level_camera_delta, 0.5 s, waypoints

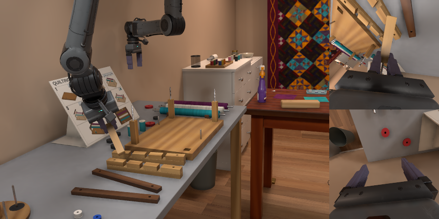R -180 226 1825, 0 100 0, -42 0 -91, 94. L -193 308 975, 11 81 57, -92 30 -25, 21. Base. Camera 1262, -2 26 97, 100 6 0

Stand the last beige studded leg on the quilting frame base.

R500500500 L652486546551536516479
